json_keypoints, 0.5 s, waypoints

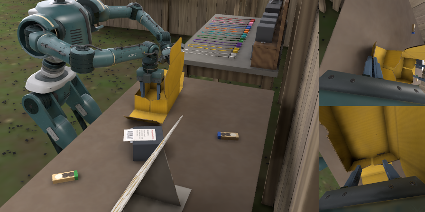R 497 -108 85, 2 0 -100, 100 -1 2, 62. L 504 240 55, 46 -49 -74, 2 -83 55, 3. Base. Camera 949 -1372 747, -27 84 -47, 95 31 1
{"right": {"points": [495.2, -108.2, 204.8, 456.3, -107.9, 84.1, 537.8, -108.3, 85.4]}, "left": {"points": [449.2, 298.1, 143.9, 504.4, 230.5, 60.8, 504.0, 249.3, 48.3]}, "base": [0.0, 0.0, 0.000]}

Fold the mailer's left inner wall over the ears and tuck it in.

{"right": {"points": [496.2, -108.6, 192.0, 455.9, -108.3, 71.7, 538.2, -109.0, 72.3]}, "left": {"points": [452.3, 252.4, 165.6, 504.6, 209.4, 66.0, 504.2, 228.6, 59.5]}, "base": [0.0, -0.1, -0.001]}
